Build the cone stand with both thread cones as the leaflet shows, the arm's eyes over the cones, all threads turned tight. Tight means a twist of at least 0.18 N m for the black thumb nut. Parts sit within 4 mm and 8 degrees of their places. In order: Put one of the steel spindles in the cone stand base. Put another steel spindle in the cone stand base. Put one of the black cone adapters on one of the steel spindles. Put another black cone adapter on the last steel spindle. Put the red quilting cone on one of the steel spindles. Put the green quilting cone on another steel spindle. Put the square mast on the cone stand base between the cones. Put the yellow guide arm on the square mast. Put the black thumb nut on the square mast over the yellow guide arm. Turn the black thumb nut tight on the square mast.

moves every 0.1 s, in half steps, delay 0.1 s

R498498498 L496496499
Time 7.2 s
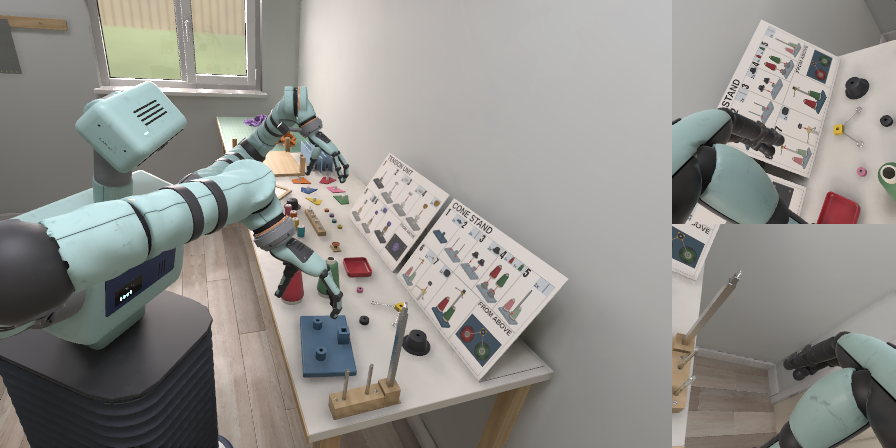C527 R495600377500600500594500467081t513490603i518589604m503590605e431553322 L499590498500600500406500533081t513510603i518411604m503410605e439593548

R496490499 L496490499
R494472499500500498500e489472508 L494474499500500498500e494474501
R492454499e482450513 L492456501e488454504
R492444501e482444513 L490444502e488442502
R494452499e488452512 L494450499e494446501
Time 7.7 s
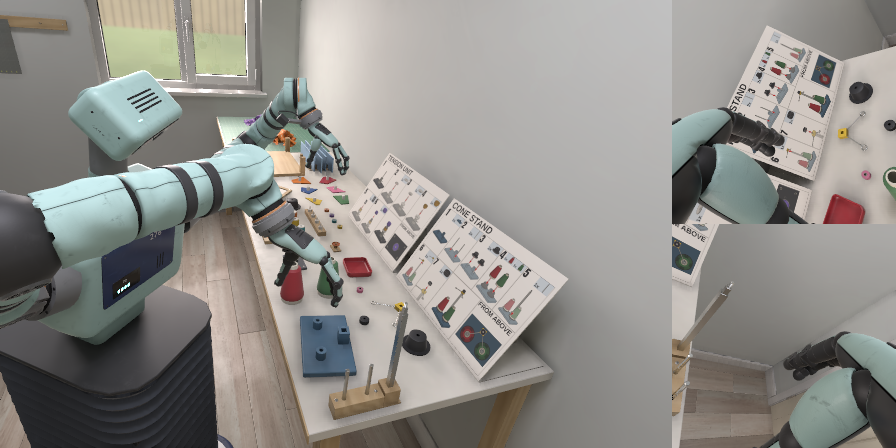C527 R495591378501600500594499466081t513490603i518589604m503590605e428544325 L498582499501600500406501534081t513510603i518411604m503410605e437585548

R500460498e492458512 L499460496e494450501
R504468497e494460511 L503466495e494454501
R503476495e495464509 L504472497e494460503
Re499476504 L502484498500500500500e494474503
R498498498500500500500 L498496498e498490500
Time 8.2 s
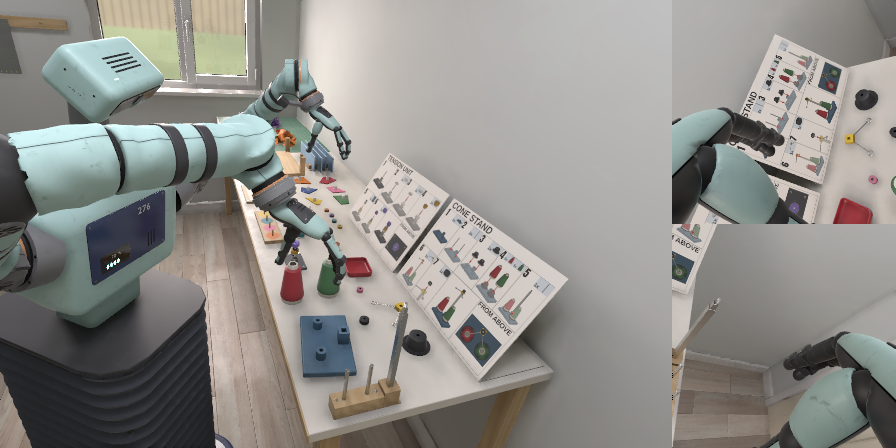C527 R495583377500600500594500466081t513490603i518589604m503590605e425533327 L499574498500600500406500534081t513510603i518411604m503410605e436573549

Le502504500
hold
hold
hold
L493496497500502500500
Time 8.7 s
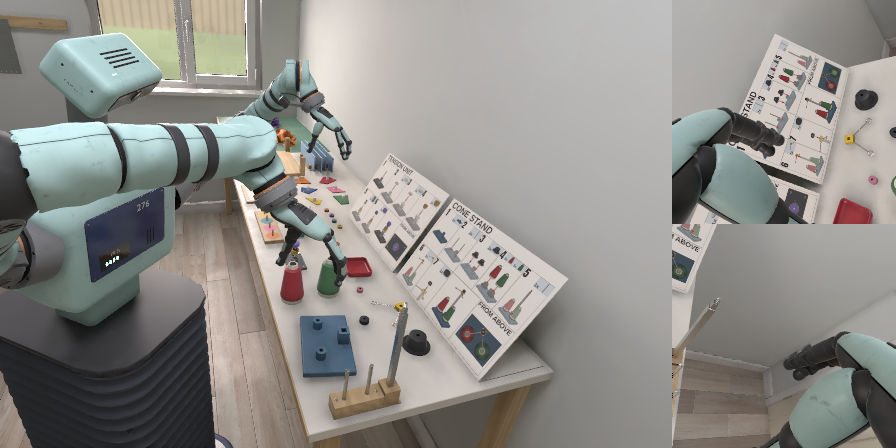C527 R496584377500600500594500466081t513490603i518589604m503590605e426534327 L499574498500600500406500534081t513510603i518411604m503410605e436574549

L496500488502506502500
L498504474502512502500
L498508462503518504500e523494490
L498512452507526505500e527492489
L494514442507532505500e526486487
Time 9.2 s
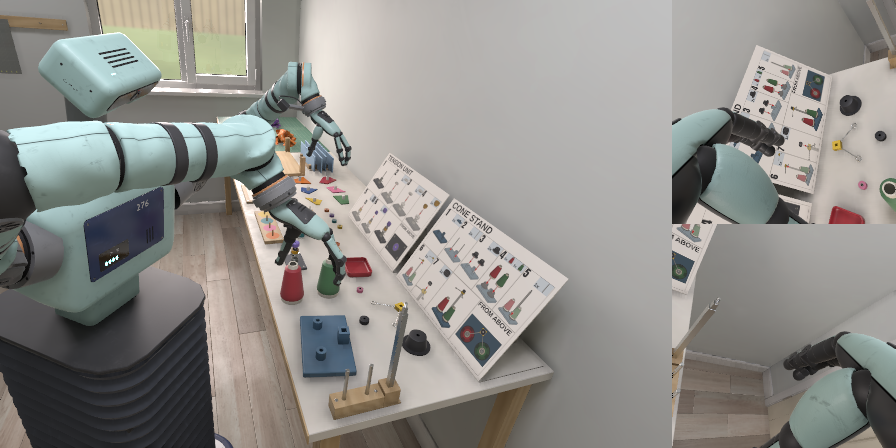C527 R495584377500600500594500466081t513490603i518589604m503590605e426534327 L499576492498600503410497544081t513510603i518411604m503410605e438573548

L489518437507534505500e526482486
L485520436509536505500e525472482
L482520438509538505500e523468480
L480520442509540505500e519466481
L480520451509538507500e513460480
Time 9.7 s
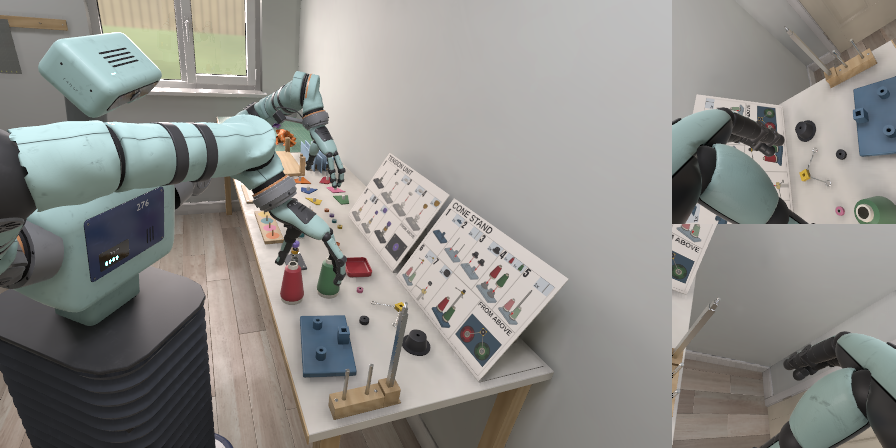C527 R495584377500600500594500466081t513490603i518589604m503590605e426533327 L496583474495599515434486574081t513510603i518411604m503410605e446564542

L478518463509532505500e501458484
L478516475507528503500e494462487
L480514487503524504500e482460491
L482512499501518504500e473462494
L485506507496512503500e465468498
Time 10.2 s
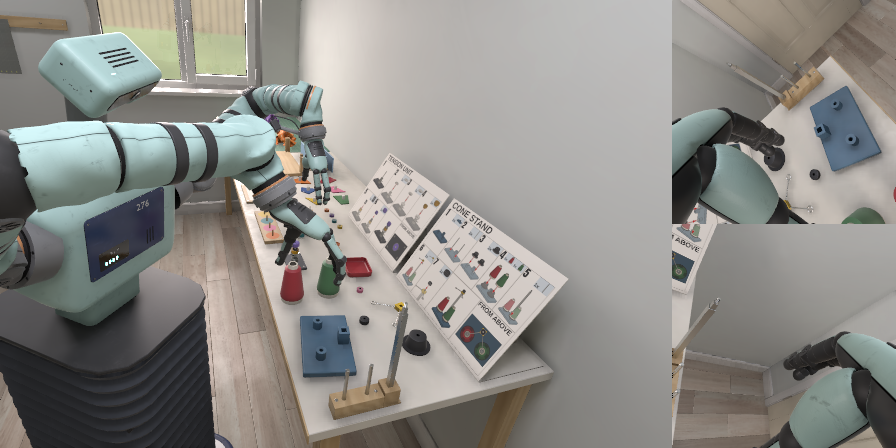C527 R495584377500600500594500466081t513490603i518589604m503590605e426533327 L491589468496598522455479587081t513510603i518411604m503410605e443552539

L486504513494508501500e462478502
L487502518490506500500e461486507
L489502520488504498500e461494511
L491500518488500498500e465500510
L490500516486500498500e467506510
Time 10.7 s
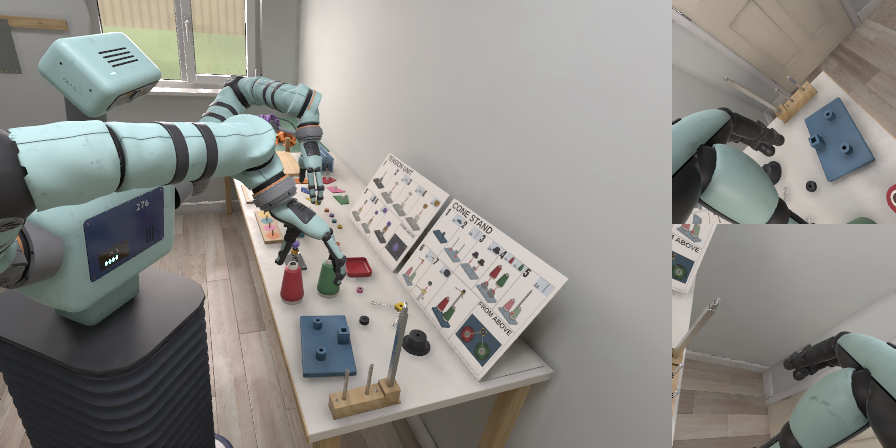C527 R495584377500600500594500467081t513490603i518589604m503590605e426533327 L489590473498599512459488591081t513510603i518411604m503410605e431548540

L492498513486500498500e471510511
L496498511488498498500e477510510
L495498507491498497500e483510507
L495498505493498497500
hold
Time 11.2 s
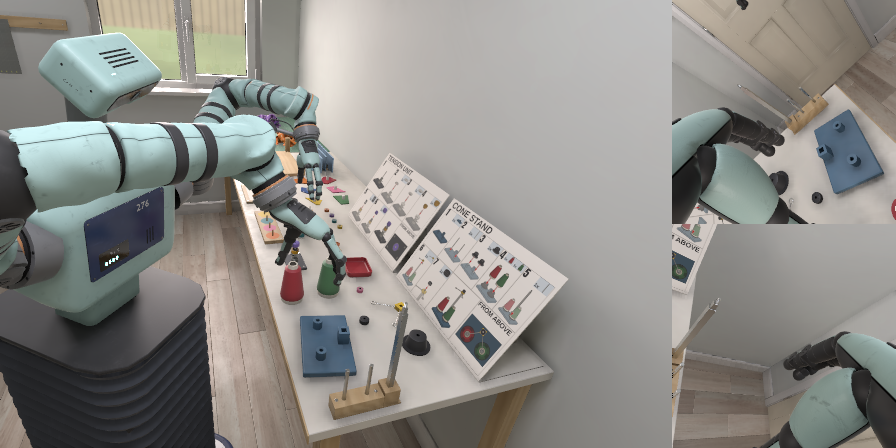C527 R495584377500600500594500466081t513490603i518589604m503590605e426534327 L488590475500600501459499591081t513510603i518411604m503410605e425550542

hold
hold
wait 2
L496494499
L493494497
hold
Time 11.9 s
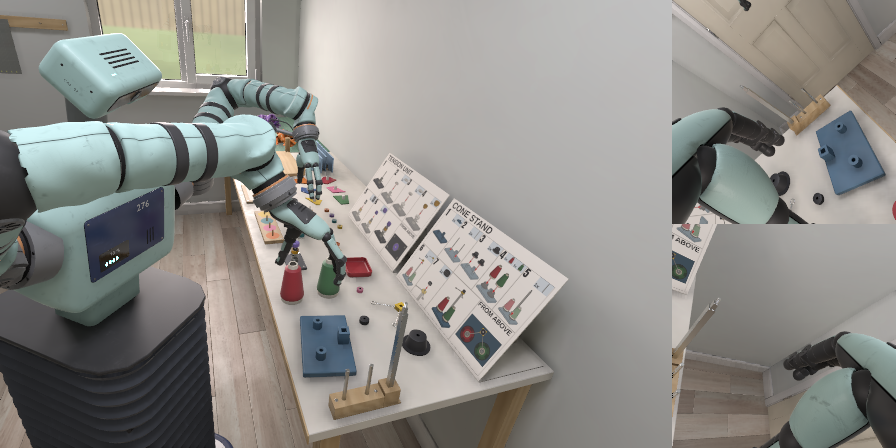C527 R495584377500600500594500466081t513490603i518589604m503590605e426534327 L488590475500600500458500591081t513510603i518411604m503410605e423550542

hold
hold
R498498498502500500500
R494500503504500501500
R489504508511502504500
R484508515517502507500e501506494
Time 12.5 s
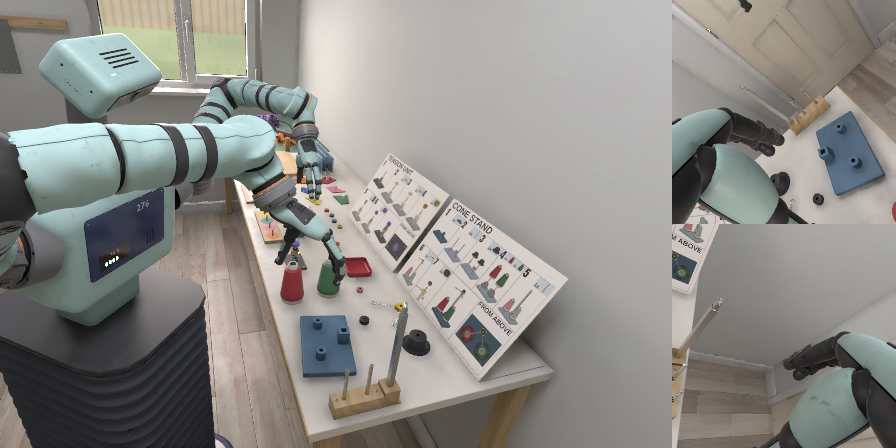C527 R495584378499600502594502466081t513490603i518589604m503590605e426534327 L488590475500600500458500591081t513510603i518411604m503410605e423550542

R479510522526504512500e498506490
R474512529535506514500e500512486
R470512538541508517500e501520480
R465506542550510522500e500524478
R459498547557514527500e497528472
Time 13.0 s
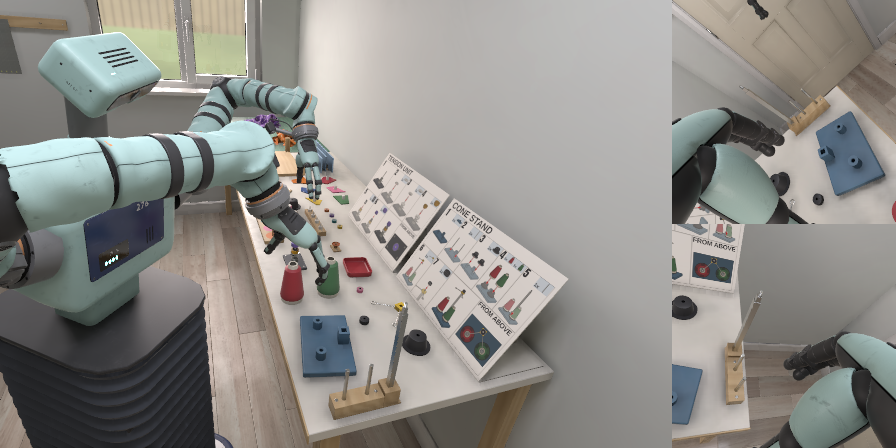C527 R487588389485591539589529466081t513490603i518589604m503590605e425538322 L488590475500600500458500591081t513510603i518411604m503410605e423550543

R456488552564518532500e497530470
R454476554569522537500e495532468
R456460552574526542500e492536467
R461444547579532550500e490540463
R471428535583536557500e486540462
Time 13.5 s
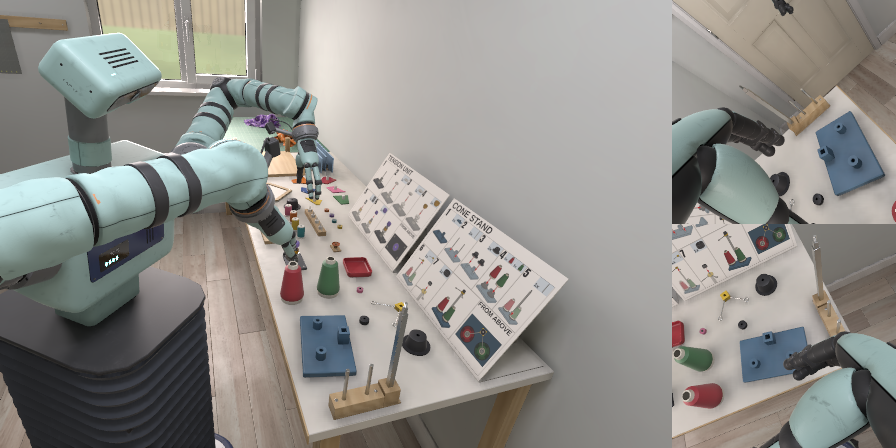C527 R476580404475546585566572480081t513490603i518589604m503590605e424545315 L488590475500600500458500591081t513510603i518411604m503410605e423550542

R481416519586538563500e484544462
R492408501587540569500e479546461
R505404481586542577500e475546462
R518408461587542585500e474544466
R529422442586540589500e467546463
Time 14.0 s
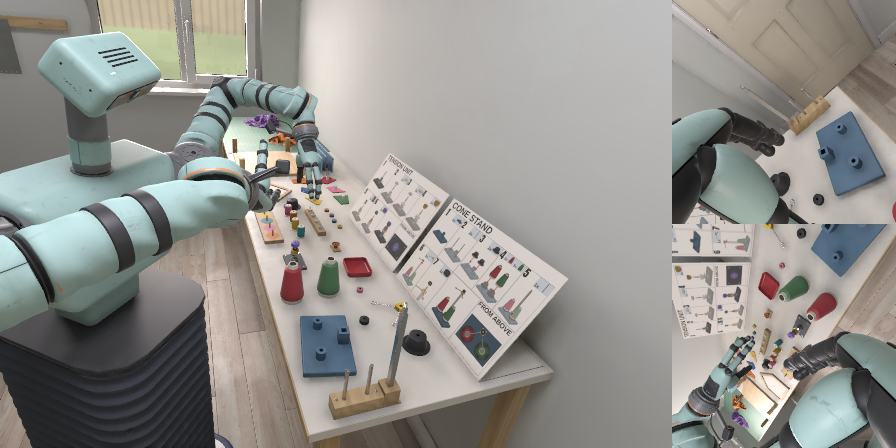C527 R476554406513463592509593536081t513490603i518589604m503590605e418555305 L488590475500600500458500591081t513510603i518411604m503410605e423550543

R540438424585540595500e468546469
R544462412584538600500e466546469 L498496500
R543486406582534602500e463542472
R536510403580532604500e457538473
R527536406578530605500e457532475
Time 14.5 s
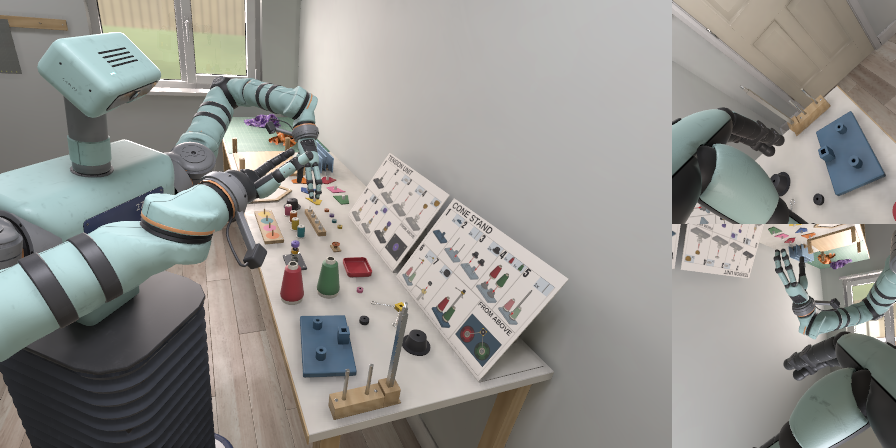C527 R491544379589466530473514595081t513490603i518589604m503590605e405567295 L488590475500600500458500591081t513510603i518411604m503410605e423550543

R514554416576526603500e456530479
R498568427570524602500e455522483
R485580434563524599500e451514486
R469582436552526595500e445500487
R453584435541528588500e434486493
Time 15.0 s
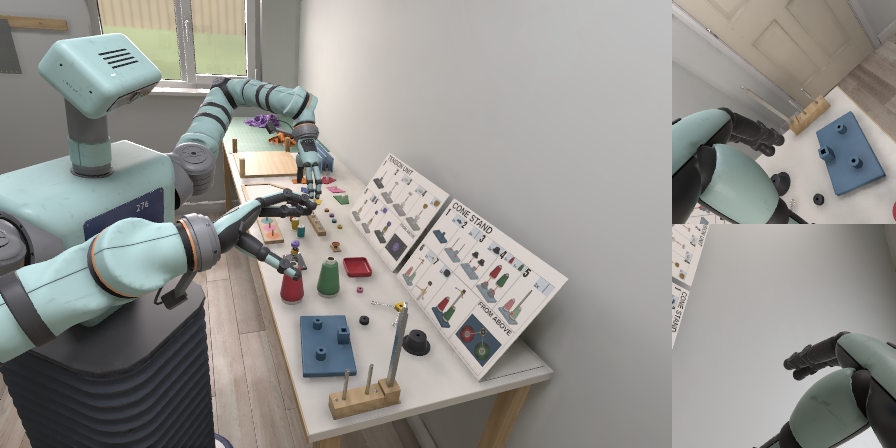C527 R492565359591541509515448584081t513490603i518589604m503590605e395571291 L488590475500600500458500591081t513510603i518411604m503410605e423550542

R437578429528530581500e427474498
R426570419512532573500
R414558411501530565500
R404542411495528558500
R400528421494524550500
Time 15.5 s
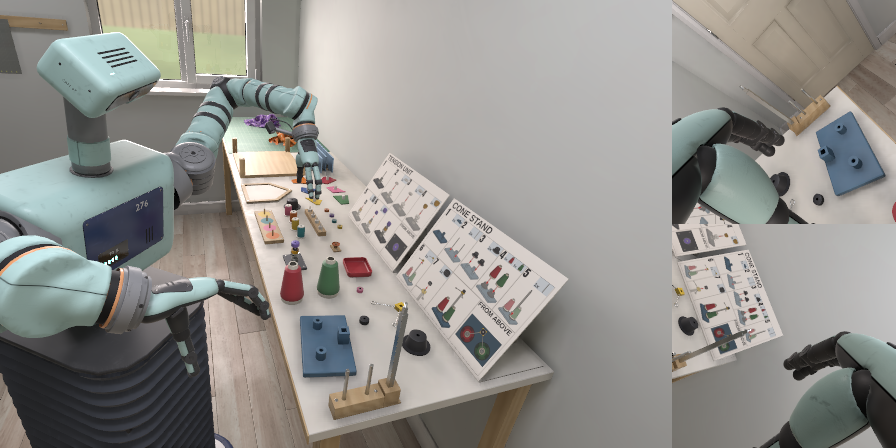C527 R470587336545590499570466562081t513490603i518589604m503590605e372563291 L488590475500600500458500591081t513510603i518411604m503410605e423550543

R402516435497520541500
R406508449502516536500e429470536
R415502464505514530500
R427496474506510523500
R438494482505508519500
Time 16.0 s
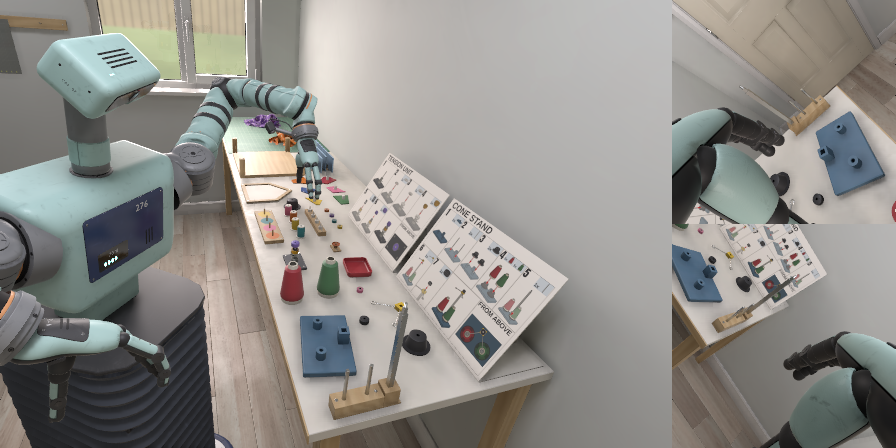C527 R442591321509600497588494548081t513490603i518589604m503590605e346552303 L488590475500600500458500591081t513510603i518411604m503410605e424550542

R450494490505506515500
R463494494504504510500
R475494496503502506500
R488494498
R496496499500500502500
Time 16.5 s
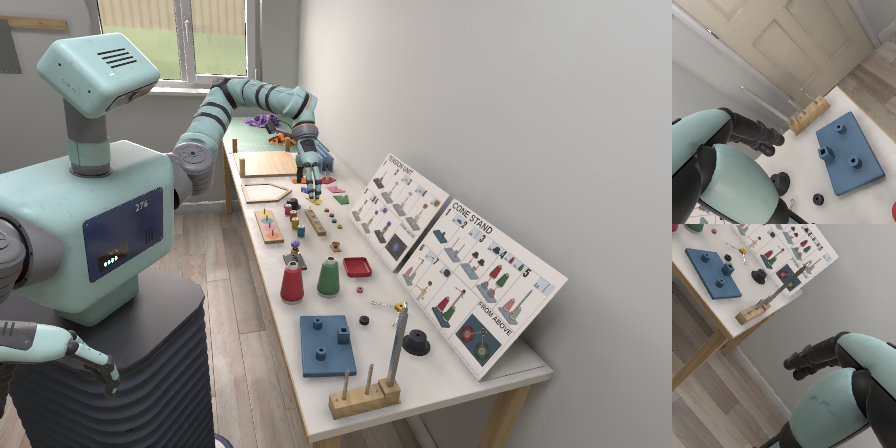C527 R433590320500600500590500544081t513490603i518589604m503590605e340550308 L488590475500600500458500591081t513510603i518411604m503410605e424550542

hold
hold
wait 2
R496496503
R496494503
R496494501
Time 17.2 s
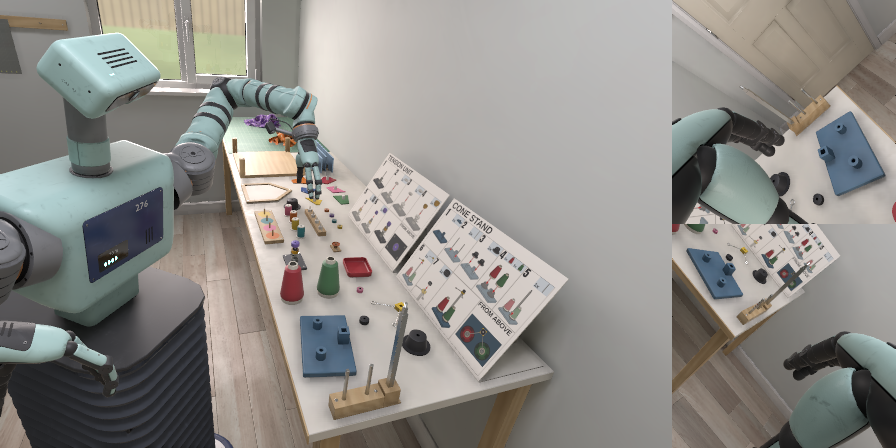C527 R433590320500600500590500544081t513490603i518589604m503590605e340550308 L488590475500600500458500591081t513510603i518411604m503410605e424550542

hold
hold
hold
B502500506
B506502519
B510504535
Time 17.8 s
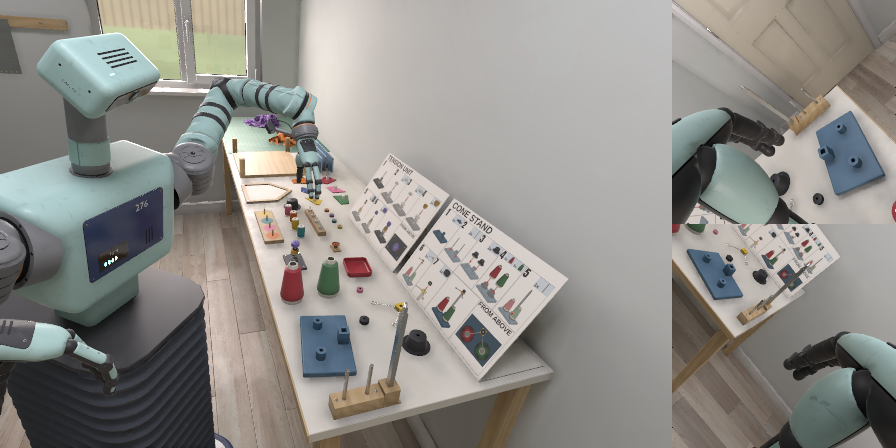C527 R433590320500600500589500545081t513490603i518589604m503590605e342550308 L487590476500600500457500590081t513510603i518411604m503410605e423550543

B515505549
B518505559
B519506564
B519507565
B518506561
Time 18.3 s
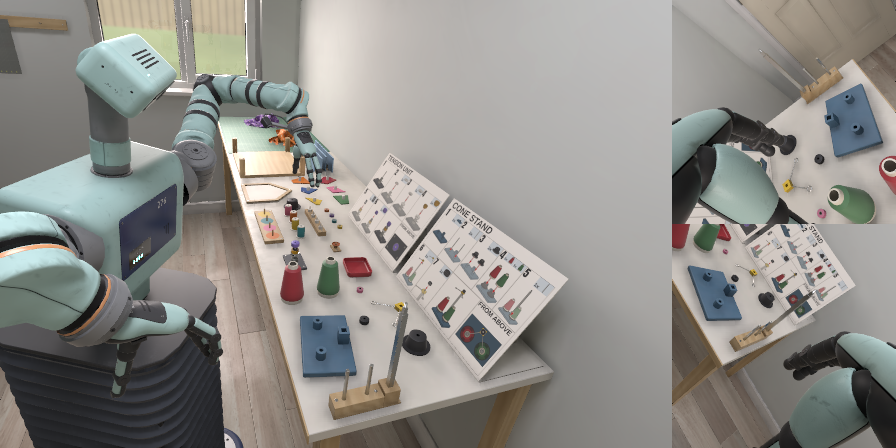C527 R462590332500600500579500561081t513490603i518589604m503590605e374550302 L485590495500600500441500581081t513510603i518411604m503410605e408550549

B516505552
B512504539
B507502523
hold
hold
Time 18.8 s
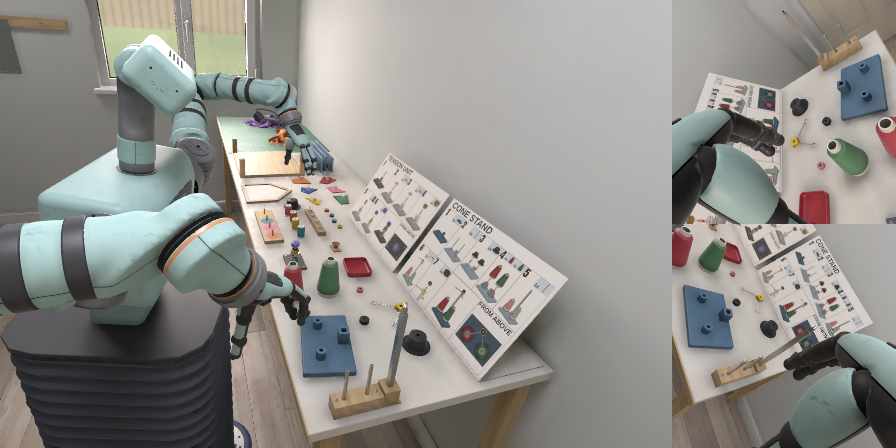C527 R485590348500600500567501574081t513490603i518589604m503590605e403550303 L479590513500600500428500569081t513510603i518411604m503410605e394550551

hold
hold
hold
hold
hold
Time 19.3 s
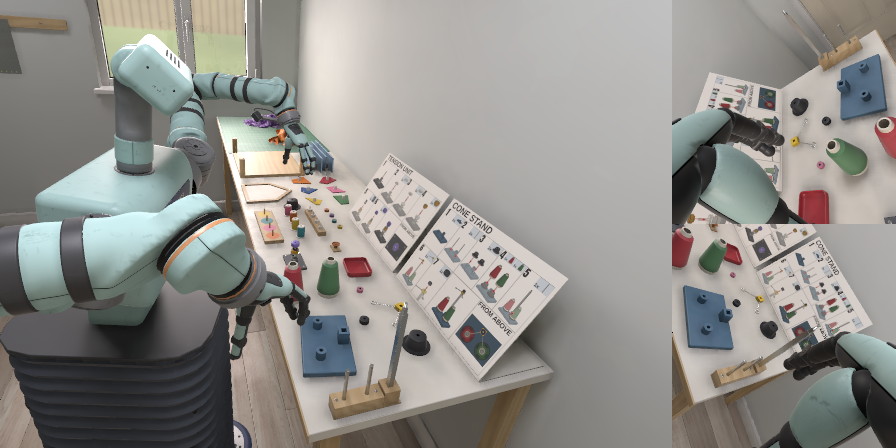C527 R484590348500600500567500574081t513490603i518589604m503590605e403550303 L479590512500600500428500569081t513510603i518411604m503410605e395550552

L496496499
hold
hold
hold
hold
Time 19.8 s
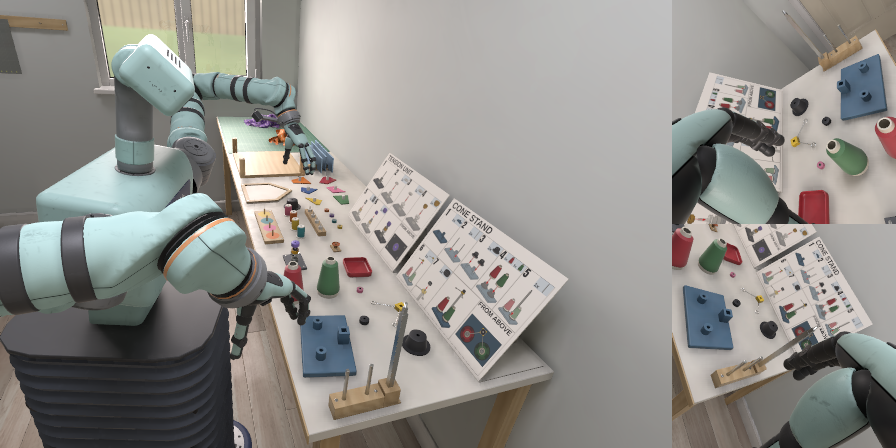C527 R484590347500600500567500574081t513490603i518589604m503590605e403550303 L479590512500600500428500569081t513510603i518411604m503410605e395550551

Ri501500500m501500500
Ri502500500
Rm502500500
hold
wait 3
R508514513500494500500t500504501i500493501m500495500
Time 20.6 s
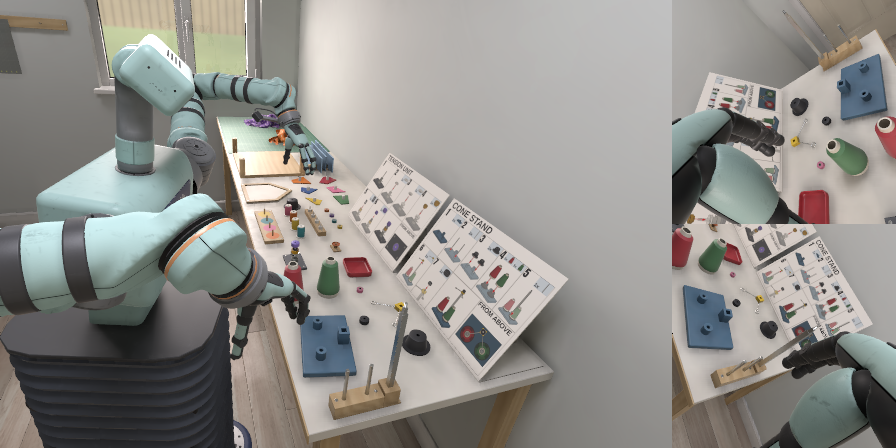C527 R484590347500600500567500574081t513490603i520589604m506590605e403550303 L479590512500600500428500569081t513510603i518411604m503410605e395550551

R523532529502488500500t500509501i500487501m500490500
R535550541502484498500t500512501i500486501m500488500
R542562548502480498500t500513500i500489500m500488500
R545566553504476497500t500511500i500489500m500488500
R546568555504476497500t500511500i500489500m500488500
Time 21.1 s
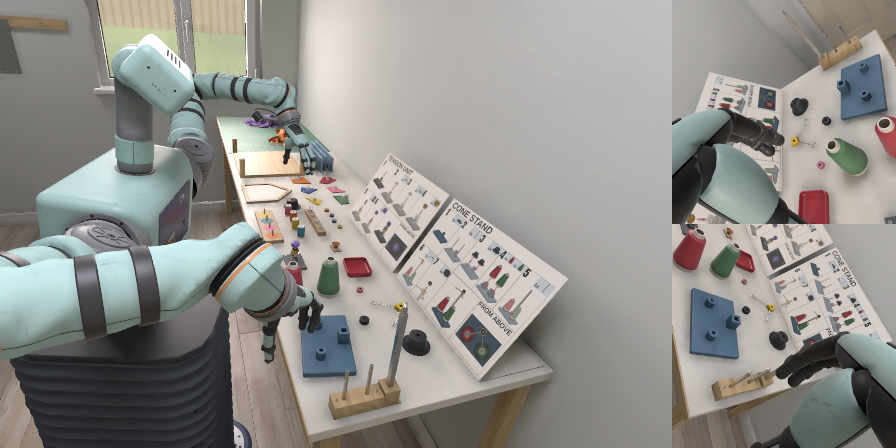C527 R493603357500600501556499583057t513504605i520572606m506575605e423557298 L479590512500600500428500569081t513510603i518411604m503410605e395550551

R546568555502478498500t500512500i500489500m500488500
R546566555502478498500t500511500i500489500m500488500
R546568555504478497500t500510500i500494500m500493500
R546568555503478495500t500503500i500496500m500495500
R545568553501478496500t500504500m500497500
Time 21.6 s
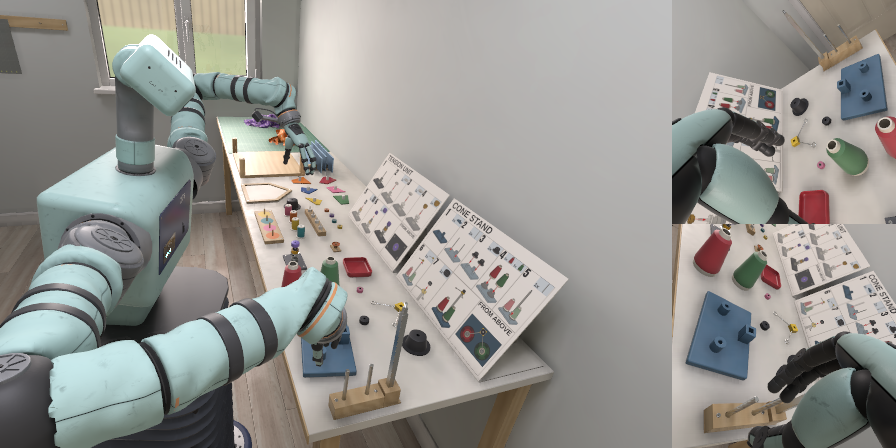C527 R507623373500600504536496593026t513519605i520557606m505559605e450575300 L479590512500600500428500569081t513510603i518411604m503410605e394550551

R545564551502478498500t500503499i500497499m500498499e575560536
R536552543502482498500t501511497i500494498m500494498e559546535
R523538531501488496500t500502500i500499500m500499500
R511518514501494496500t500506499i500497500m500497500
R503502504t499496501i500503501m500502501
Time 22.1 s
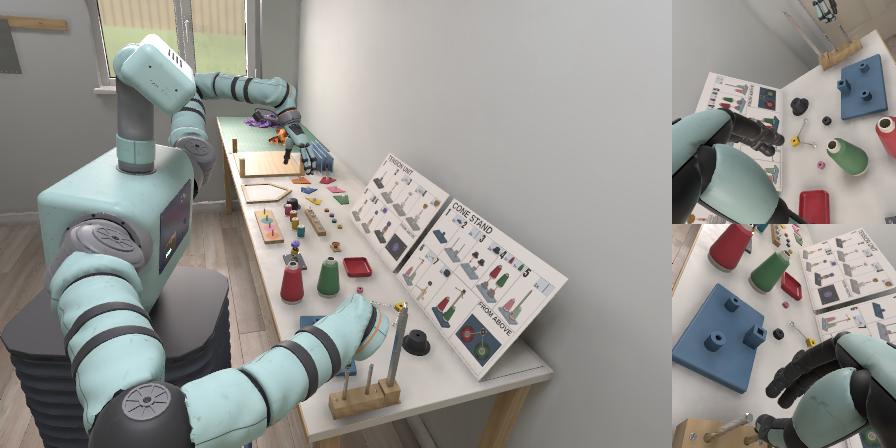C527 R517637384500600506520494598014t513527603i520552604m505554604e463586308 L479590512500600500428500569081t513510603i518411604m503410605e394550551

hold
R498498498500500500500
hold
R498500500
R496514499
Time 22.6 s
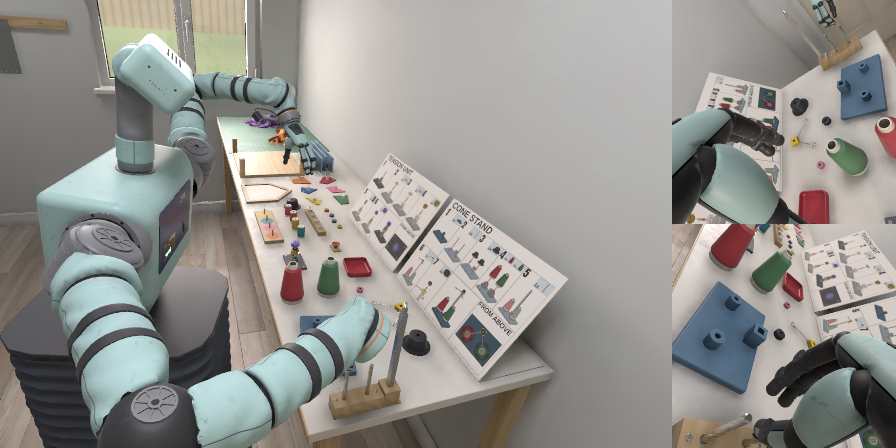C527 R517638385501600506519494598020t512523604i520555605m506555605e463587308 L479590512500600500428500569081t513510603i518411604m503410605e394550551

R493532497
R495546497
R496552499
R496552499
R498546498
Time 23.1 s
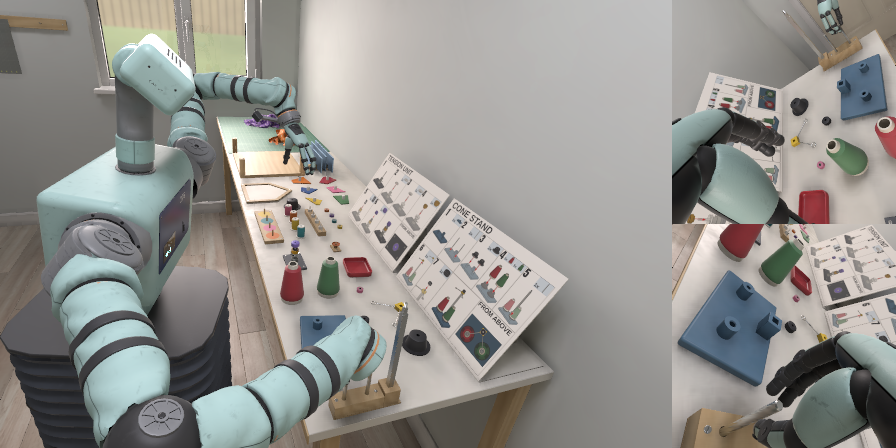C527 R517648384501600506519494598020t512523604i520555605m506556605e463592308 L479590512500600500428500569081t513510603i518411604m503410605e394550551

R498532500
R498518500
R498508500
hold
hold
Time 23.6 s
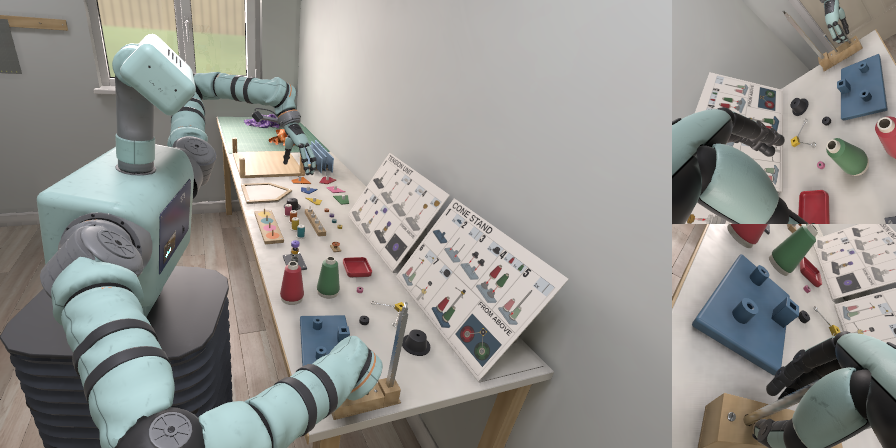C527 R517657384501600506520494598020t512523604i520555605m505556605e463597309 L479590512500600500428500569081t513510603i518411604m503410605e394550551

R498496498
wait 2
Rt500505500i500495500m500495500
hold
Ri500494500m500495500
Rt500504500i500494500m500495500
Rt500504500i500494500m500495500
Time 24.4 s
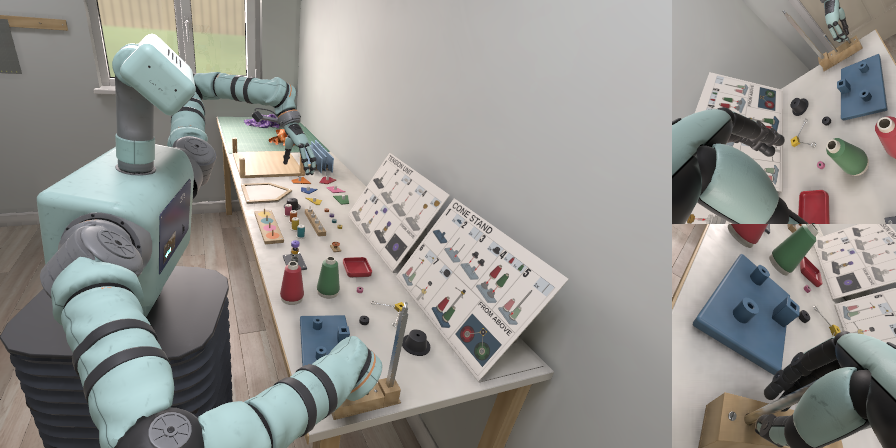C527 R517657384501600506520494598010t512527604i520550606m506550605e463597309 L479590512500600500428500569081t513510603i518411604m503410605e394550551

Rt500504500i500494500m500495500
Rt500504500i500495499m500495500
Rt501500500i500497499m500499500
Rt501504499i499497499m500498499
Rt501507497m499498498
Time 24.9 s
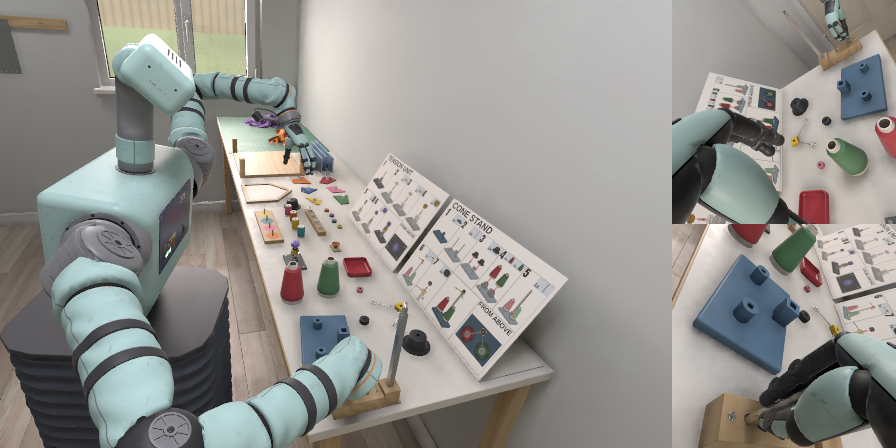C527 R517657384501600506520494598002t513530605i520543605m506545606e463597309 L479590512500600500428500569081t513510603i518411604m503410605e394550551

R498492500
R498482500t500507498i499496499m500497499
R498462498
R500442498i499495498
R495432517t501506498m500497498
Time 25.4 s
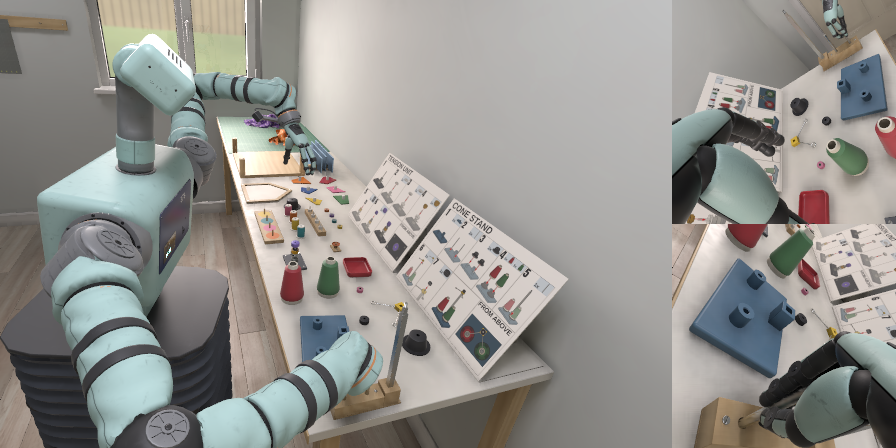C527 R517651384501600506520494598000t512532604i520543606m506545605e463593308 L479590512500600500428500569081t513510603i518411604m503410605e394550551

R486436547
R479452570e535476525
R476474587
R473490596
R472496598
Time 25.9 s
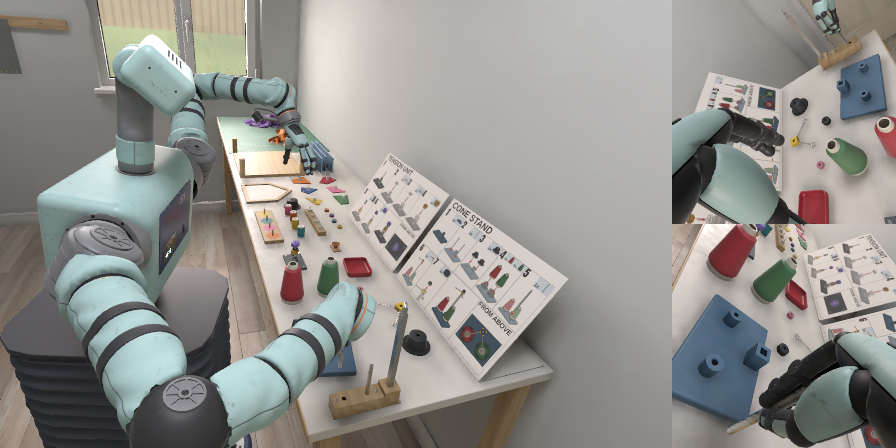C527 R512639402501600506520494598000t512532604i520543605m506545605e472589316 L479590512500600500428500569081t513510603i518411604m503410605e394550551

R471498596500500500500
R471500596
R471504594
R471510594
R477516579
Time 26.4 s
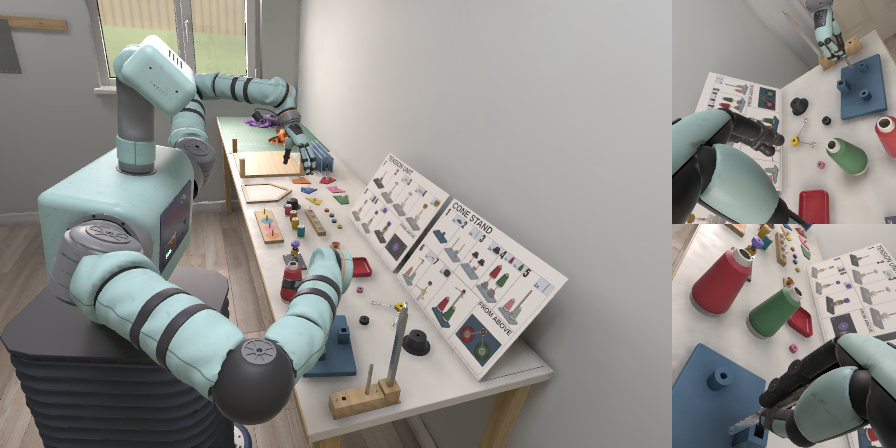C527 R505641429501600505520495598000t512532604i520543605m506545605e486592335 L479590512500600500428500569081t513510603i518411604m503410605e394550551

R483524554
R489520528
R495508509
hold
hold
